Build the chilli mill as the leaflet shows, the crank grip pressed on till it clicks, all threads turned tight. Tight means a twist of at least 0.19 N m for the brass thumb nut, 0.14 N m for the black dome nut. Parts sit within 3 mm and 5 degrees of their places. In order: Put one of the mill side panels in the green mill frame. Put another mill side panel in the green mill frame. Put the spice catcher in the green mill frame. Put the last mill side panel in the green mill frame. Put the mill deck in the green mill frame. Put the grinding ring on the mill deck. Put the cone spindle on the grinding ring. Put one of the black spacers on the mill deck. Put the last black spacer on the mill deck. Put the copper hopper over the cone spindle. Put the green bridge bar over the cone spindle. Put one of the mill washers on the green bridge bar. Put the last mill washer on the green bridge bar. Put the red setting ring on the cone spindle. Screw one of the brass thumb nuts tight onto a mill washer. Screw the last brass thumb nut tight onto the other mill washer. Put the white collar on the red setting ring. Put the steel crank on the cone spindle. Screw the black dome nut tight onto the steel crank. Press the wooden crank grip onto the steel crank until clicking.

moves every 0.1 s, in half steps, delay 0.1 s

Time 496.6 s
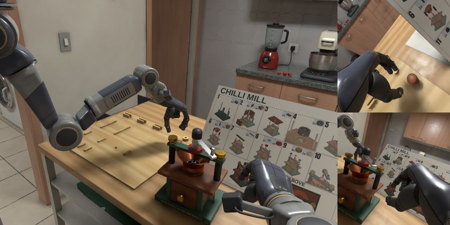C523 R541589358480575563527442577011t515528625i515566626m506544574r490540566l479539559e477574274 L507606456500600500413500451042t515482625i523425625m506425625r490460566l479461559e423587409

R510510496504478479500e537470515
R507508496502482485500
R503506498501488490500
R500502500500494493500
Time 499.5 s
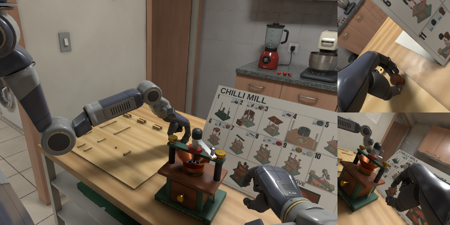C523 R544592357481576562501437578011t515528625i515566626m506544574r490540566l479539559e485568278 L510618450500600500413500450025t515473624i524433626m506433625r490460566l479461559e420589406

Lt501487497i499506498l501500497
Li499507498r500500497l501500497
L497496499m499506498r500500497
L500474496500498500500t501488497l500500498
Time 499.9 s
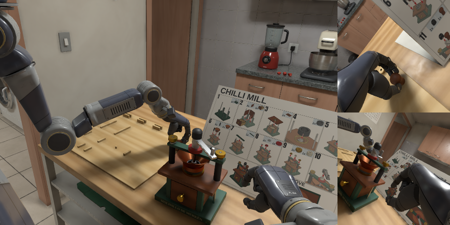C523 R544592357481576562501437578011t515528625i515566626m506544574r490540566l479539559e485568278 L510618450500600500413500450023t515471624i524434625m506433625r491460562l479461556e420589406

L502448487500494500500i499507498r499500497l500500498
L505436466502490499500t501487496l500500498
L509434445502486499500i499508498m500506497r500499497l500499498
R497498499 L511432434502484499500t501486496m500507497r500499498l500499498
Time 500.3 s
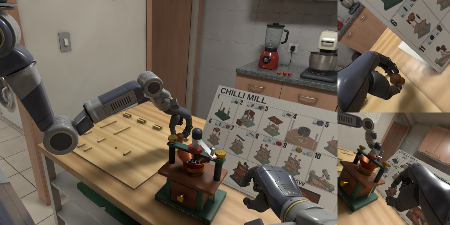C523 R544592357481576562501437578011t515528625i515566626m506544574r490540566l479539559e485568278 L511607445500600501417501445023t515471624i524434625m506434625r490460559l479461553e422588405

L511432430503484501500t501484496i499509498
L513432429503482501500t501483495r500499499l500499499
L513432429502482499500
L514430428502484499500m500507497r500499499l500499499
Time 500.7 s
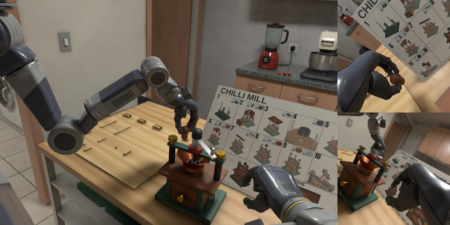C523 R544592357481576562501437578011t515528625i515566626m506544574r490540566l479539559e485568278 L514592430501600503425503434022t515471624i524434626m506434625r490459557l478459552e428586403

L514430428503484501500
L513432429501482502500
L513432429501482502500t502484495r499498499
L513432429503484501500
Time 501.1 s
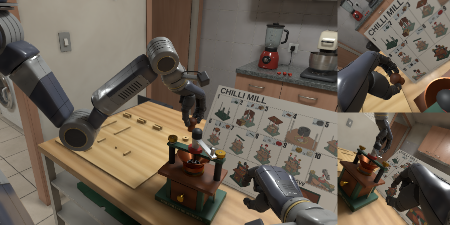C523 R544592357481576562501437578011t515528625i515566626m506544574r490540566l479539559e485568278 L518576414500600505434504425022t515471624i524434626m506434625r490458556l478458551e440579398

L513432429503484501500
L513430429503482501500
L513430429503482501500e543440422
L514432431502484499500e529436391
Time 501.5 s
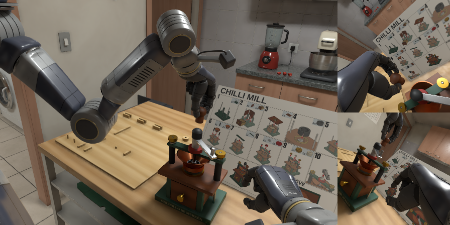C523 R544592357481576562501437578011t515528625i515566626m506544574r490540566l479539559e485568278 L521561398499600507445506416022t515471624i524434626m506434625r490457556l478458551e453568390

L512434427503484501500e516430389
L510434428503482501500e513420403
L510442433503482501500e508418418
L511464442503482501500e502428438
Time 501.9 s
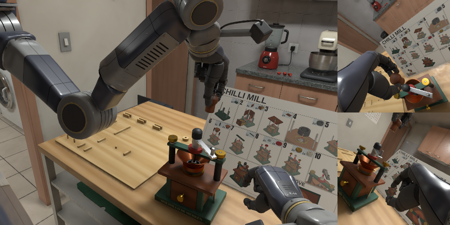C523 R544592357481576562501437578011t515528625i515566626m506544574r490540566l479539559e485568278 L524546381498600509457507410022t515471624i524434626m506434624r490457556l478458551e457553367

L509488450503482501500e494444452
L505518462502484499500e489470462
L503542475502490499500e483496473
L502558487502492499500e481512481
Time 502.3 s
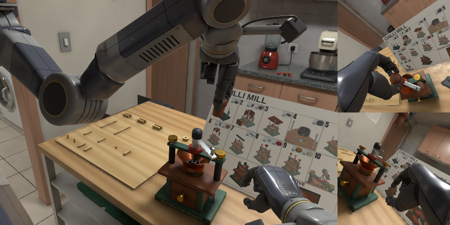C523 R544592357481576562501437578011t515528625i515566626m506544574r490540566l479539559e485568278 L527547371496599510468509405022t515471624i524434626m506434624r490457556l478458551e456541355

L499562494502494499500i498510497e485520491
L497556499500494500500
L497544502
L495524503500498500500
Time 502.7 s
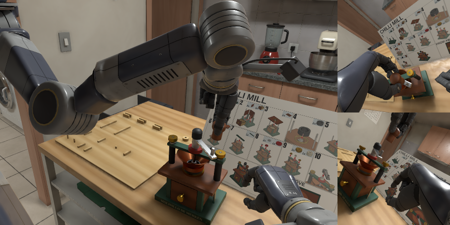C523 R544592357481576562501437578011t515528625i515566626m506544574r490540566l479539559e485568278 L527558369496599511473509404022t515471624i524434625m506434624r490457556l478458551e452545352

L497506502
hold
hold
hold
hold
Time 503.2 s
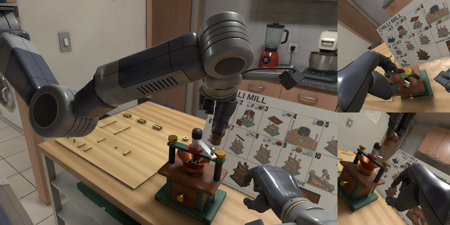C523 R544592357481576562501437578011t515528625i515566626m506544574r490540566l479539559e485568278 L527561369496599511473510404022t515471624i524434625m506434624r490457556l478458551e452546353

L495498503
hold
hold
hold
L494504501502500496500
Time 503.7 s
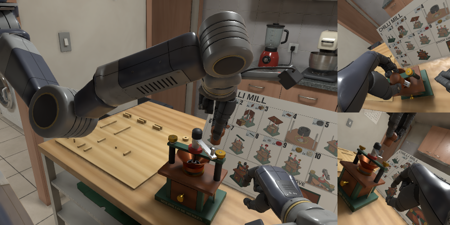C523 R544592357481576562501437578011t515528625i515566626m506544574r490540566l479539559e485568278 L527561370496599511473510404022t515471624i524434625m506434624r490457556l478458551e452547353

L491510501505500492500
L490514499505502492500
L491512501503502493500
L494506501502500496500
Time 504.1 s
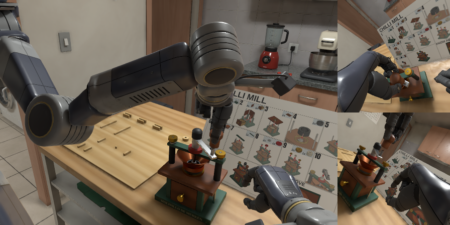C523 R544592357481576562501437578011t515528625i515566626m506544574r490540566l479539559e485568278 L526564370500599514473514405022t515471624i524434625m506434624r490457556l478458551e449550352

R497498502
hold
hold
L497500502
L496504500
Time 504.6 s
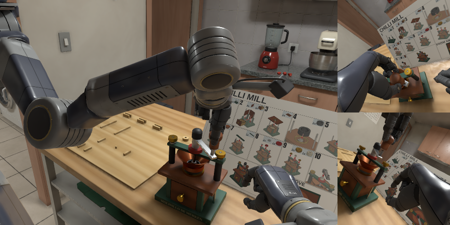C523 R544592357481576562501437578011t515528625i515566626m506544574r490540566l479539559e485568278 L526564370501599515473515405022t515471624i524434625m506434624r490457556l478458551e448552352

L498506501
L498506501
L497506502
L497506502
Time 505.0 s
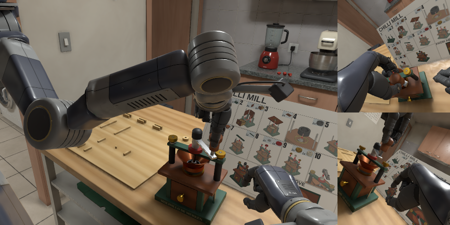C523 R544592357481576562501437578011t515528625i515566626m506544574r490540566l479539559e485568278 L526566369501599515474515405022t515471624i524434625m506434624r490457556l478458551e448552353

L497506502
L495506503
L497504502
hold
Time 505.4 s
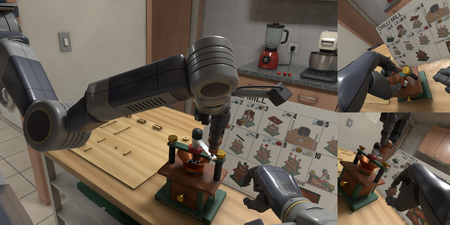C523 R544592357481576562501437578011t515528625i515566626m506544574r490540566l479539559e485568278 L526567370501599515473515405022t515471624i524434625m506434624r490457556l478458551e448553353

hold
hold
L497500502t502476492i498514495m500510496
L495506503t502474491i498515495m500511496
L495510503t502473490i498515495m500512496
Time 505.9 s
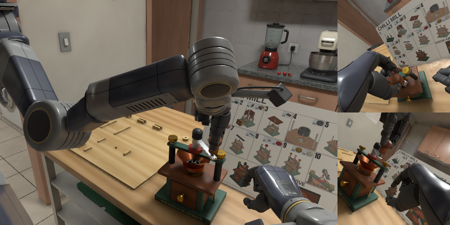C523 R544592357481576562501437578011t515528625i515566626m506544574r490540566l479539559e485568278 L526568370501599515473515405022t515471624i524434625m506434624r490457556l478458551e448553353

L497510502t503473490i498515495
L497508502
L495508503
L497508502
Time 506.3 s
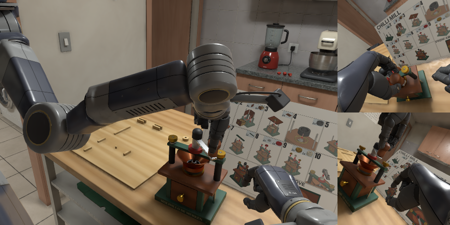C523 R544592357481576562501437578011t515528625i515566626m506544574r490540566l479539559e485568278 L526570370501599515473515405021t514471624i524435625m506434625r490457556l478458551e447555353

L497506502
L497508502
L497510502
L496510505
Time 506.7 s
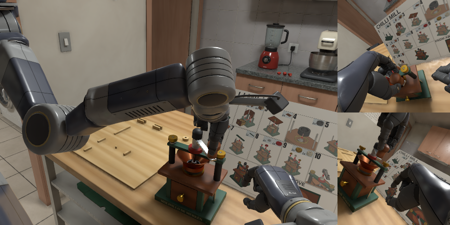C523 R544592357481576562501437578011t515528625i515566626m506544574r490540566l479539559e485568278 L526571370502599515474515405021t514471624i524435625m506434625r490457556l478458551e447555353

L496512505
L496514505499500503500
L496518505
L496520505
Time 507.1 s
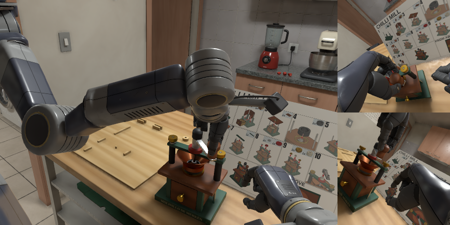C523 R544592357481576562501437578011t515528625i515566626m506544574r490540566l479539559e486568278 L526571370502599515473515405021t514471624i524435625m506435624r490457556l478458551e447555354

L496518505
L494520506t505473490i497515495
L495522508
L495522508
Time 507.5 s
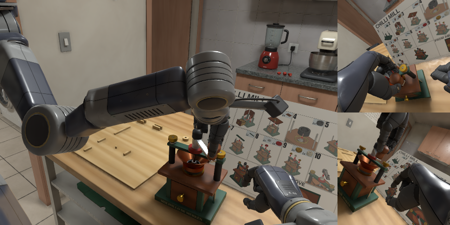C523 R544592357481576562501437578011t515528625i515566626m506544574r490540566l479539559e486568279 L526572370502599515473515405021t514471624i524435625m506435624r490457556l478458551e447556354

hold
Lt503479492i498515495m500511496
hold
hold
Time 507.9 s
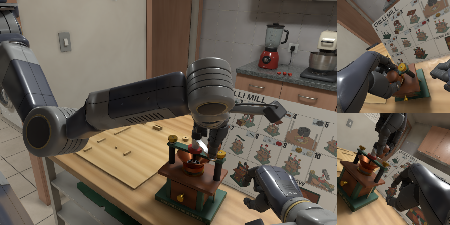C523 R544592357481576562501437578011t515528625i515566626m506544574r490540566l479539559e486568279 L526575370501599515473514405013t516466623i523438624m506438624r490457556l478458551e446557354

L493498504496500498500t502483494i498510496m500506497
L493492507491500496500t501486495i498509497m500505498
L492488510487500494500t501488497i499508498m500504499
L493486511486500492500t501490497i499507498m500503499
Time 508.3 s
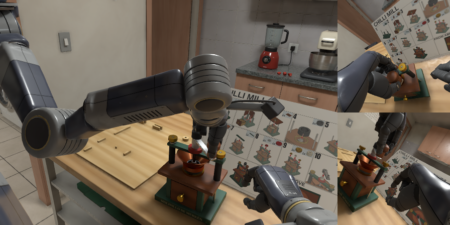C523 R544592357481576562501437578011t515528625i515566626m506544574r490540566l479539559e486568278 L526574370502599513473513405013t515466623i523438624m506438624r490457556l478458551e446557354

L494488509488500491500t501491498
L494492506491500494500i499506498m501502499
L495496503t501492498
Li499505498
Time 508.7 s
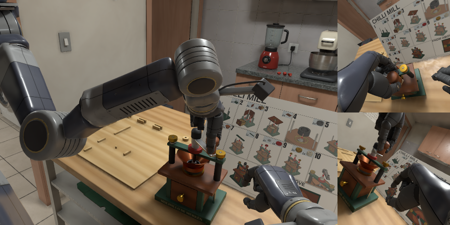C523 R544592357481576562501437578011t515528625i515566626m506544574r490540566l479539559e485568278 L525572372508600503474505404014t515467624i523438625m506438624r490457556l478458551e444559354

Lm500502499
Lt500492498
Lt500493498
hold
L498500504500498500500
L496502505
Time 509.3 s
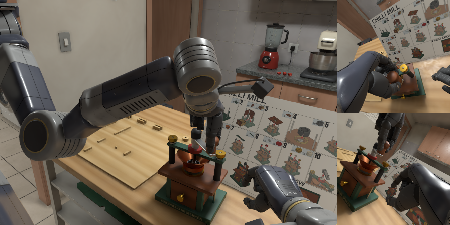C523 R544592357481576562501437578011t515528625i515566626m506544574r490540566l479539559e485568278 L525572372508600502474504404015t515467624i523438624m506438624r490457556l478458551e444559354

L496504505499498498500
L497504507499498498500
L497502507500498500500
Li499504499m500501500
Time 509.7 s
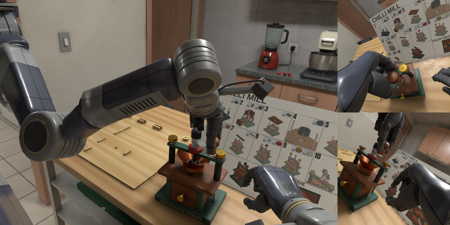C523 R544592357481576562501437578011t515528625i515566626m506544574r490540566l479539559e485568278 L525572372509600502475504403015t515468624i523438624m506438624r490457556l478458551e444559354

L494502506
hold
hold
L497498502
hold
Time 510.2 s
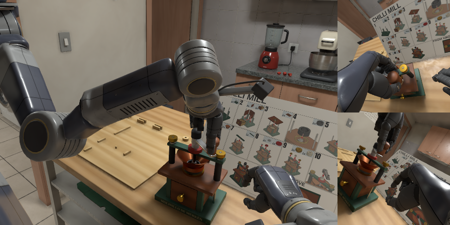C523 R544592357481576562501437578011t515528625i515566626m506544574r490540566l479539559e485568278 L525573372508600502475504403015t515468624i523438624m506438624r490457556l478458551e444559354

hold
Lt501491498i499505499
L497498502
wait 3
Lm500502500
L497500502t500496499i500503499m500501500
Lt500501500i500499500m500500499
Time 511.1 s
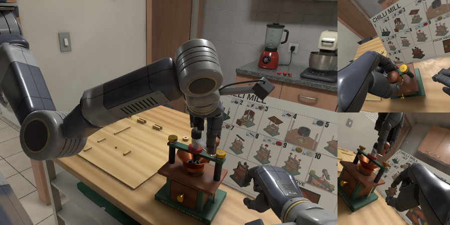C523 R544592357481576562501437578011t515528625i515566626m506544574r490540566l479539559e485568278 L525572372508600502476504403015t515468624i523438625m506438624r490457556l478458551e445559354

Lt500502500i500498500m500498500
Lt500503500i500497500m500496500
Lt500503500i500496500m500495500
Lt500509500i500492500m500491500r500502502l500501502
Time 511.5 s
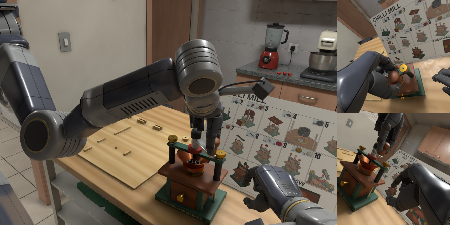C523 R544592357481576562501437578011t515528625i515566626m506544574r490540566l479539559e485568278 L525573372508600502476504403019t515471624i523436625m506436624r490457556l478458551e445559354

Lm500493501r500501504l500501503
Li500495500m500495501r500502507l501503504
Lm500498501l501501505
Lr500500504
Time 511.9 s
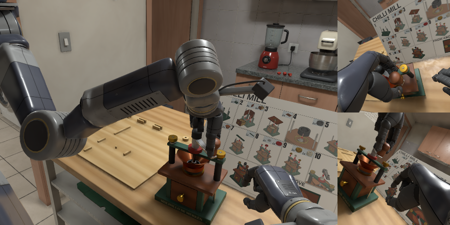C523 R544592357481576562501437578011t515528625i515566626m506544574r490540566l479539559e485568278 L525573372508600502476504403036t515479624i523428625m507428625r490458560l478460554e445559354

Lr500500502l500500503
Lr500500502
Ll500500502
Lr500500502
Lt501501500i501498500m500498500r500501501l501500501
Lt501507500i501492500m500492500r500501501
L495500503t500507500m500493500
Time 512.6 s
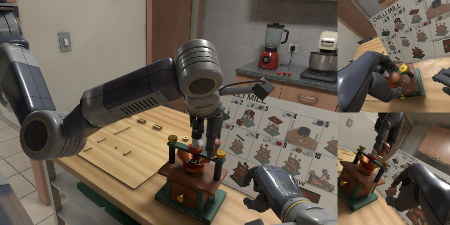C523 R544592357481576562501437578011t515528625i515566626m506544574r490540566l479539559e485568278 L525573372508600502476504403038t515480624i523427625m507427625r490459566l478461559e445559354

hold
hold
L496488500t500501500
L496472500
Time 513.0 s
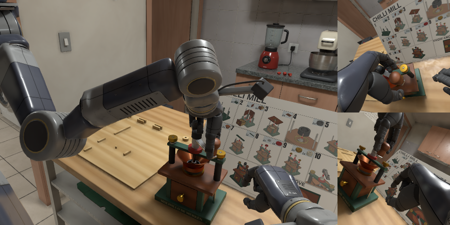C523 R544592357481576562501437578011t515528625i515566626m506544574r490540566l479539559e485568278 L525573372508600502476504403051t515486624i524420625m507420625r490460566l479461559e444559354

L496454500
L496438500
L486432497e507458472
L471436487e489458455
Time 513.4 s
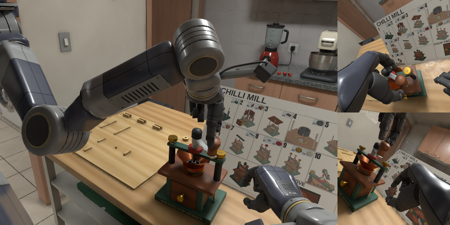C523 R544592357481576562501437578011t515528625i515566626m506544574r490540566l479539559e485568278 L525563372508600502476504403052t515487624i524420625m507420625r490460566l479461559e447555353

L459444478e477462451
L452450475e469468453
L456462478e470472460
L466472486e475474466
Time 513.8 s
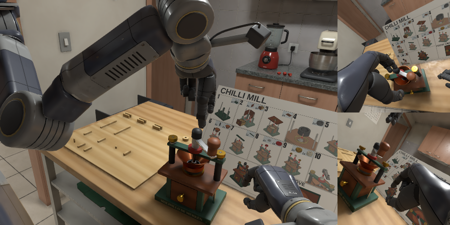C523 R544592357481576562501437578011t515528625i515566626m506544574r490540566l479539559e485568278 L518552369508600502476504403052t515487624i524420625m507420625r490460566l479461559e442547343

L480484494e485482479
L492494498
hold
hold
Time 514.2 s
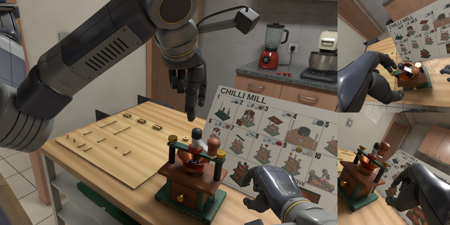C523 R544592357481576562501437578011t515528625i515566626m506544574r490540566l479539559e486568278 L513547365508600502476504403052t515487624i524420625m507420625r490460566l479461559e438543338

hold
hold
hold
hold
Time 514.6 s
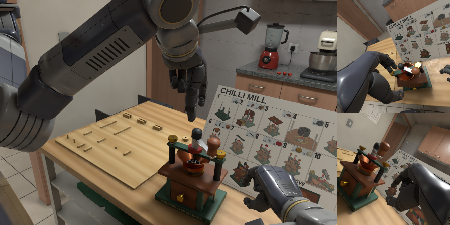C523 R544592357481576562501437578011t515528625i515566626m506544574r490540566l479539559e486568278 L513547365508600502476504403052t515487624i524420625m507420625r490460566l479461559e438543338

hold
hold
hold
hold
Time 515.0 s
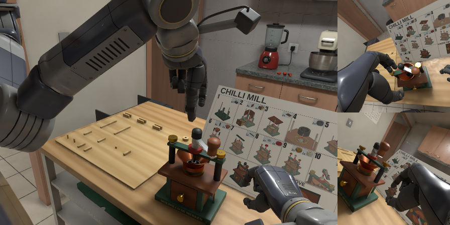C523 R544592357481576562501437578011t515528625i515566626m506544574r490540566l479539559e486568278 L513547365508600502476504403052t515487624i524420625m507420625r490460566l479461559e438543338

done
